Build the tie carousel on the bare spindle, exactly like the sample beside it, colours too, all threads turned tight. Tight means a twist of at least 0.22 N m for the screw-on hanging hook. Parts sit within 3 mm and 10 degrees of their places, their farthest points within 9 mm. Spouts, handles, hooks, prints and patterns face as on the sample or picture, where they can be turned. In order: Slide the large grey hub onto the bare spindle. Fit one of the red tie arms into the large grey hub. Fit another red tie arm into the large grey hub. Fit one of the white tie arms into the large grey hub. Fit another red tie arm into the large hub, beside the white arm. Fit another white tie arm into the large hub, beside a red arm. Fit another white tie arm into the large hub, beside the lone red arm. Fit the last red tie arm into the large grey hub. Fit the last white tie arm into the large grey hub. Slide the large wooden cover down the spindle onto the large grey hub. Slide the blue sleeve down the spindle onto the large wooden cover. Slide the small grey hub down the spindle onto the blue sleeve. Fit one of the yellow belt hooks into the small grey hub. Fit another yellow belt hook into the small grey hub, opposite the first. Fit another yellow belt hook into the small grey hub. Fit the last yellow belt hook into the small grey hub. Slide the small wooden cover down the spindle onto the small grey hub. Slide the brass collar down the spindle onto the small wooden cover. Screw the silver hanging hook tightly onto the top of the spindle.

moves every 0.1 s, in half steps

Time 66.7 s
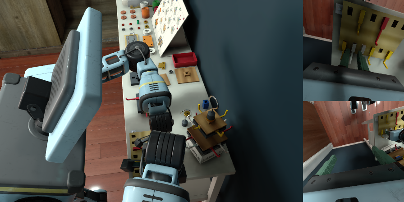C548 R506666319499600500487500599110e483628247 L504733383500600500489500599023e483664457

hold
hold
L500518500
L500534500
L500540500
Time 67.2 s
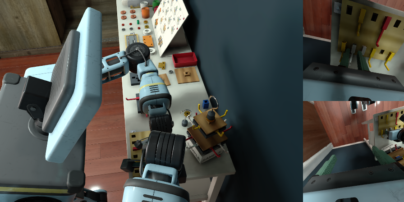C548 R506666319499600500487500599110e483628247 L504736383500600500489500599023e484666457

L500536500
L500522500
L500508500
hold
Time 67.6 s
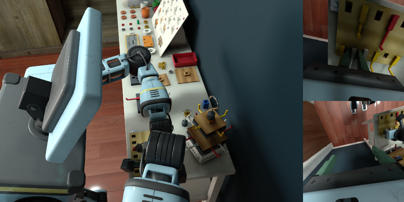C548 R506666319499600500487500599110e483628247 L504741383500600500489500599023e484669457

L500500500500498500477
hold
hold
hold
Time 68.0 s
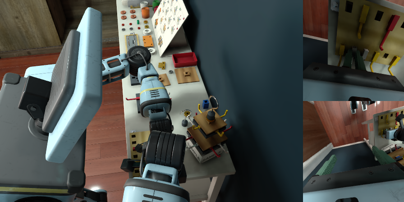C548 R506666319499600500487500599110e483628247 L504741383500600500488500599011e484669457

hold
hold
L500480500
L499458503500502500500e497470503
L498448510500512500500
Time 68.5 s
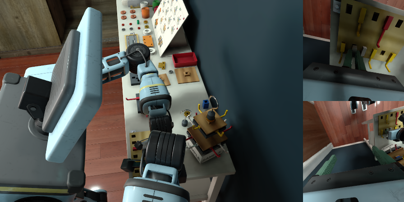C548 R506666319499600500487500599110e483627247 L504735384501600500489500599011e483666457

L494450516500522500500
L491466524500530500500
L491484528500536500500
L489494529501538502500
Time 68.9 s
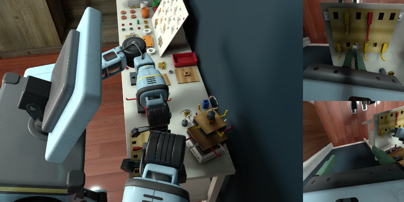C548 R506666319499600500487500599110e483627246 L502729389501600500513500599011e480662462

L490496531500538500500
L490496531500538500500
L490494531500538500500e479490527
L489494529500538500500
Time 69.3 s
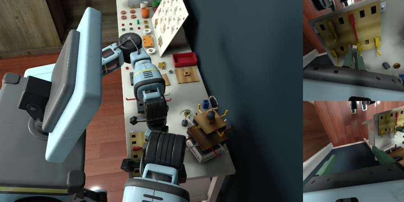C548 R506666319499600500487500599110e483627246 L500728396501600500541500591011e476662468

L489494529500538500500
L489496529501538502500
L490496531502538499500
L490496531502538499500
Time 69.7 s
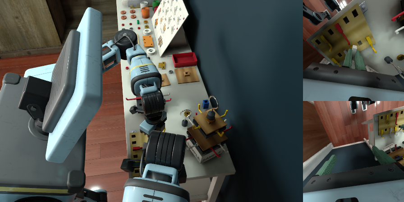C548 R506666319499600500487500599110e483628247 L498727402501600500563500578011e471661474

L490494531500538500500
L489494529500538500500
L491494528500538500500
L492494530500538500500e473492523
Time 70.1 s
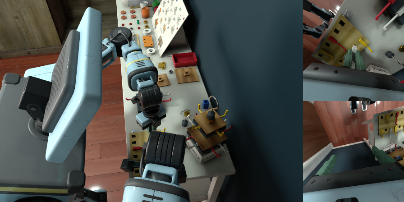C548 R506666319499600500487500599110e483628247 L496726408501600500582499557011e466662479

L490496531500538500500
L489496529500538500500
L490496531501538502500
L490496531501538502500
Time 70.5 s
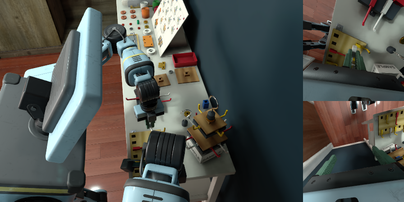C548 R506666319499600500487500599110e483628247 L493725416500600500596500527011e460661484

L489496529500538500500
L489496529500538500500
L490498531502538499500
L490500531500538500500
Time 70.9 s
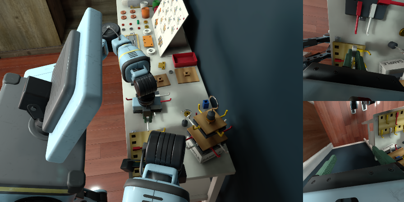C548 R506666319499600500487500599110e483628247 L491724422501600501600499503011e453662489

L489500529500538500500e470496516
L490498531500538500500
L490498531500538500500
L490500531500538500500
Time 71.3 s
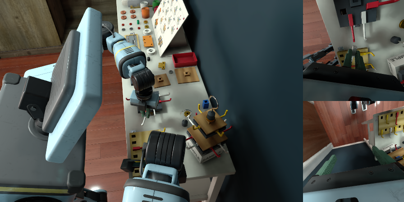C548 R506666319499600500487500599110e483628247 L489724428501600500597500474011e446662492

L489502529500538500500
L489500529500538500500
L490500531502538499500
L490500531502538499500
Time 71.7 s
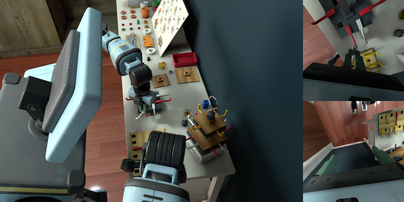C548 R506666319499600500487500599110e483628247 L487724436501600501583500444011e439663496

L490500531500538500500
L490500531500538500500
L490500531500538500500
L489500529500538500500
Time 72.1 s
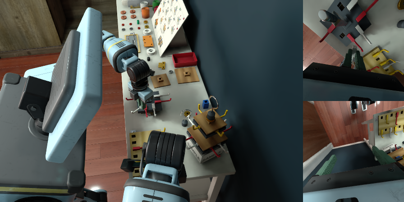C548 R506666319499600500487500599110e483628247 L484724443501600501564500423011e431665498

L489500529500538500500
L490500531500540500500
L490500531500540500500
L490500531500538500500
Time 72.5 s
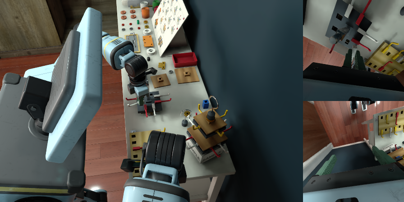C548 R506666319499600500487500599110e483628247 L482724449501600500538500408011e424666500

L489500529500536500500
L491504528500536500500
L492512526502532499500
L494526516502522499500
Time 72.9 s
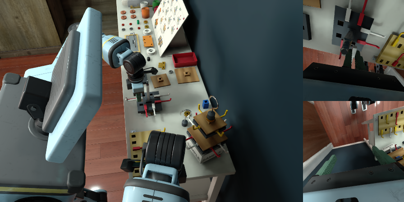C548 R506666319499600500487500599110e483628247 L480726455501600501515501401011e417667500

L497534508500510500500
L499524503
L500508500500500500500
hold
hold
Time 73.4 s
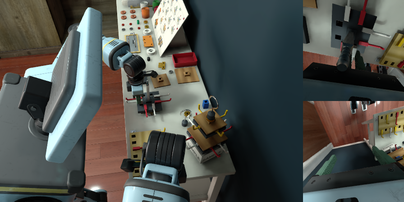C548 R506666319499600500487500599110e483628247 L480730456501600500512500401011e417668500

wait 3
L502502499
L502506499
L502510499
L500512500
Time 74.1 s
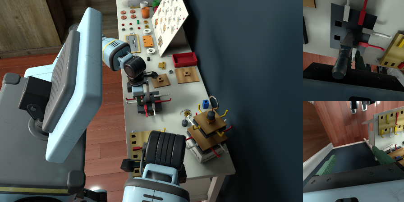C548 R506666319499600500487500599110e483628247 L480732455501600500512500401011e417668500

L501512502
L501510502
L500510500
L500510500
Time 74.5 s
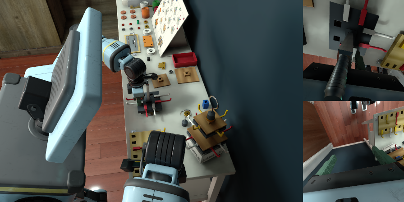C548 R506666319499600500487500599110e483628247 L480734456501600500512500401011e417669500

L500510500
L500510500
L500508500
L500504500
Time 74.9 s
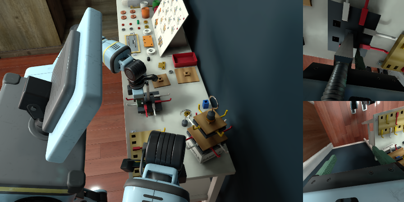C548 R506666319499600500487500599110e483628247 L480736456501600500512500401011e418669500

hold
hold
L500502500500500500512
hold
hold
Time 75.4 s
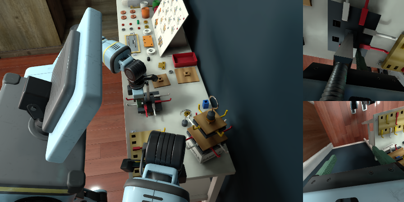C548 R506666319499600500487500599110e483628247 L480736456501600501512500401023e418669500

hold
L500488500
L500468500
L501456482501500502500e512484501
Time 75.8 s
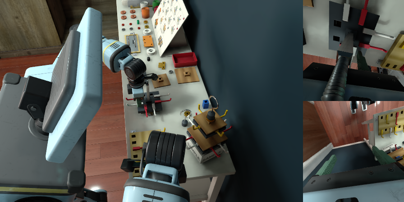C548 R506666319499600500487500599110e483628247 L480733456501600501512500401023e417669500

L501456449500500504500e540478497
L500468419499500507500
L498486400498500510500
L498498391498500510500
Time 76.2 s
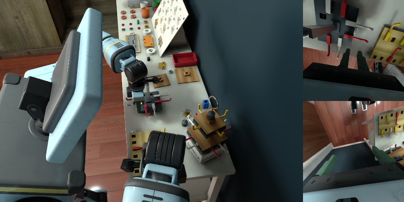C548 R506666319499600500487500599110e483628247 L480726440496600500512500401023e431665498

L498504389498500510500
L498504389499502512500e615486448
L498502389498502510500e610486439
L499504393498500510500e603492431
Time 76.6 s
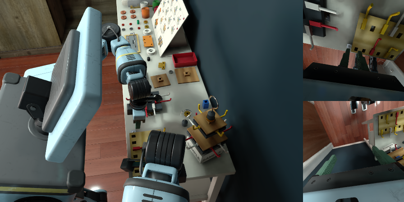C548 R506666319499600500487500599110e483627247 L480727416489599499511500401023e456662487

L497508398498500510500e594502426
L498514419499500507500e570508437
L500528452e541516464
L500528480498500501500
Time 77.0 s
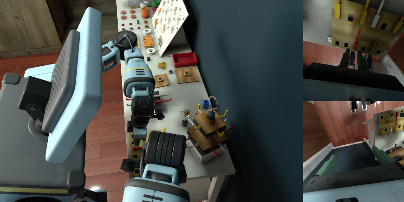C548 R506666319499600500487500599110e483627247 L479729399484599499511501401023e471663474

L498516496
hold
hold
hold
hold
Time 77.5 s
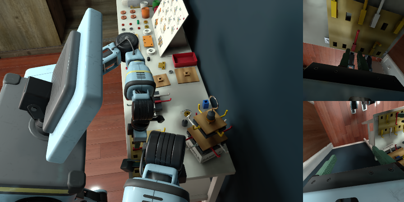C548 R506666319499600500487500599110e483628247 L479732398483599498512500401023e472665473

hold
hold
L500518500
L500534500
L500540500
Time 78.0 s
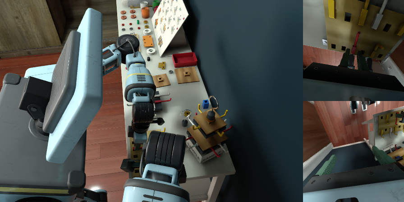C548 R506666319499600500487500599110e483628247 L479737398483599498512500401023e472667473

L502536499
L500522500
L500508500
hold
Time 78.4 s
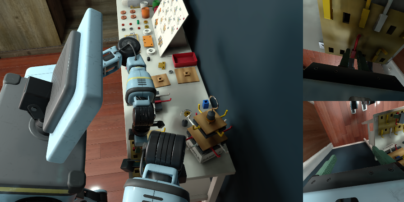C548 R506666319499600500487500599110e483628247 L479741398483599498511500401023e472670473

L500500500500500500477
L500500500
hold
hold
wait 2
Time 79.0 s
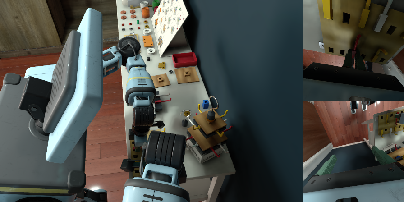C548 R506666319499600500487500599110e483628247 L479741398483599498511500401011e472670473

L500480500
L502460504500498500500
L509442516500492500500e483462516
L517434532500484500500
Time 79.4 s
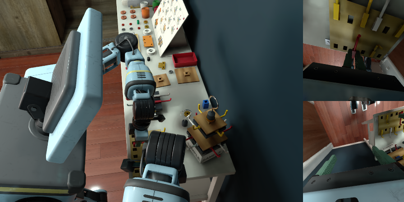C548 R506666319499600500487500599110e483628247 L481731400484599497516500401011e471665475

L527444549500472500500
L532462560501466502500
L536468565501464502500
L538468564500464500500
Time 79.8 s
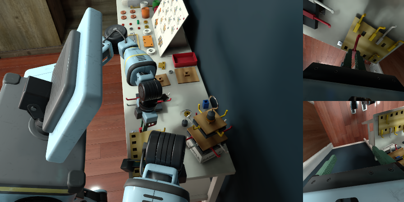C548 R506666319499600500487500599110e483628247 L488722413484599493540500408011e461661483

L538468564500464500500
L536470565500462500500e457486526
L537470567500462500500
L538468564500464500500
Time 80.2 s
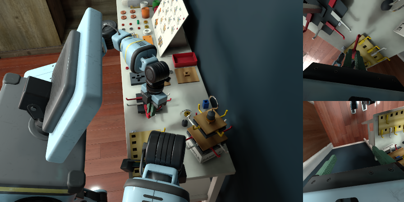C548 R506666319499600500487500599110e483628247 L496716427487598489564500423011e451659490

L538468564502464499500
L536470565502464499500
L534472564500464500500
L529478564500464500500
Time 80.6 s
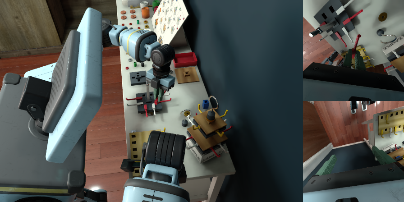C548 R506666319499600500487500599110e483628247 L504709441490598486582500443011e445659492

L520488563500464500500
L510496561500464500500
L501506561502462499500e465502514
L493518558502464499500
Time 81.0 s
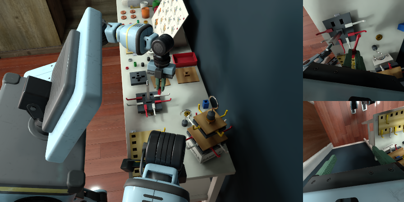C548 R506666319499600500487500599110e483627247 L505709455495599484595500469011e439659495

L482528557500464500500
L472538555501464502500
L468542554500464500500
L465546553500464500500
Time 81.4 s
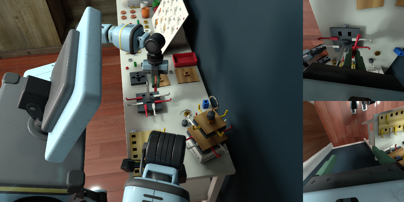C548 R506666319499600500487500599110e483627246 L500717467499599483600500495011e427663499

L467550548500466500500
L472550539500474500500
L482548524500484500500
L493540510
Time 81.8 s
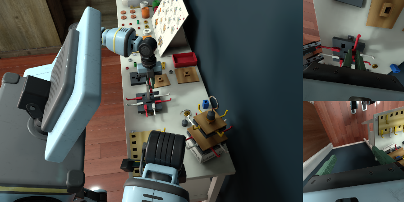C548 R506666319499600500487500599110e483627246 L494727474502598483599500512011e418667500

L499524503500498500500
hold
hold
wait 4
L500502500
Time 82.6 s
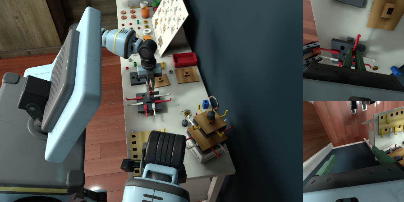C548 R506666319499600500487500599110e483627246 L494730474502598483599500513011e418667500

L502506499502500499500
L502510499
L502512499
L500512500
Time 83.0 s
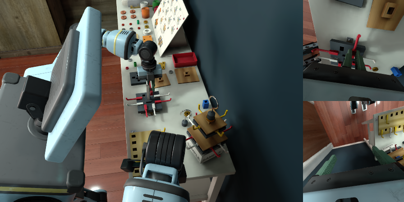C548 R506666319499600500487500599110e483627246 L495732474503599484599499513011e418668500

L498510501
L500510500
L500510500
L500510500
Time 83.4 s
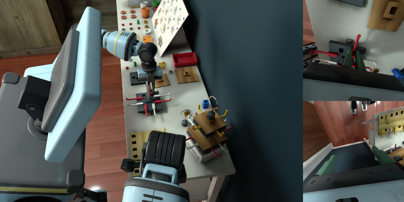C548 R506666319499600500487500599110e483627246 L495734474503599484599500513011e418668500

L500510500
L500508500
hold
hold
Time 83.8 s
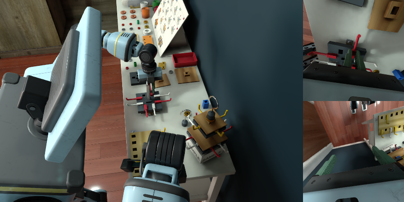C548 R506666319499600500487500599110e483627246 L495735474503599483599499513011e419668500

L500502500500500500512
hold
hold
L500500500
L500498500
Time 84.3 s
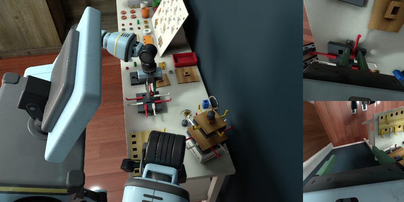C548 R506666319499600500487500599110e483627246 L495736474503599483599500513023e419668500

L500482500
L497462499
L482444495500508500500
L462432489500518500500
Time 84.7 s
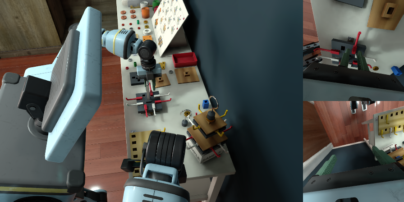C548 R506666319499600500487500599110e483627246 L493728474502599484599499511023e416667500

L443434480500526500500
L432446472500532500500
L441462457501536502500
L458472442499538503500
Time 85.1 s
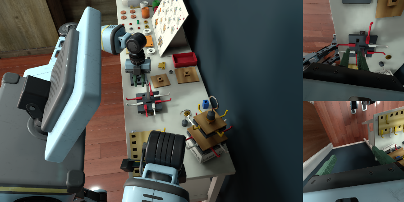C548 R505666319499600500487500599110e483627246 L480716468499599484599499488023e407667501

L477480429498536501500
L488488420500536500500
L499494410500536500500
L505498405498536501500e579480495
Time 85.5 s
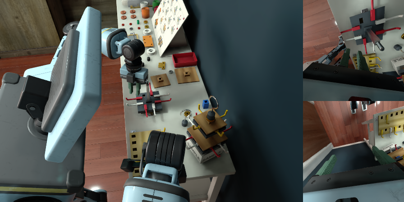C548 R506666319499600500487500599110e483627247 L477713450494599485592499461023e415666501

L511500403498536501500e587472489
L511498403500536500500e595472481
L510500401500536500500e601476471
L510500401498536501500e605476461
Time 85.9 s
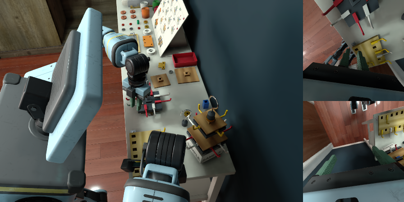C548 R506666319499600500487500599110e483628247 L479713429490599487578500438023e436660496

L511500403498536501500
L513502404500536500500
L516502409500536500500
L520506414498536501500e588486433
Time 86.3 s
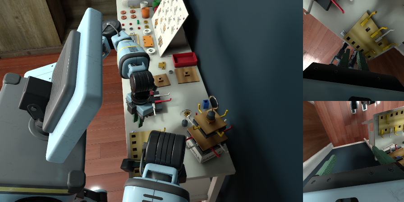C548 R506666319499600500487500599110e483628247 L481713410487599490561500420023e458656484

L527514424498536501500
L536520435499536498500
L550532455499536498500
L563540474499536498500
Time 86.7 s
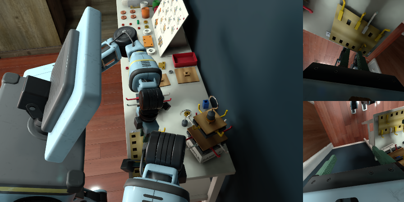C548 R506666319499600500487500599110e483627247 L489718394484599494533500406023e474657470

L567550487500532500500
L564556495500528500500e527526468
L546552499499520498500
L522542501499510498500
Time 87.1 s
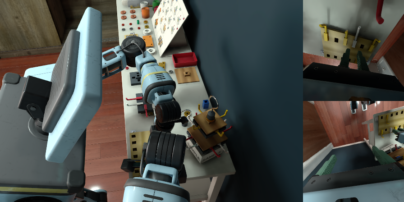C548 R506666319499600500487500599110e483627247 L501728392483598498514500401023e480663463

L507524501
hold
hold
hold
hold
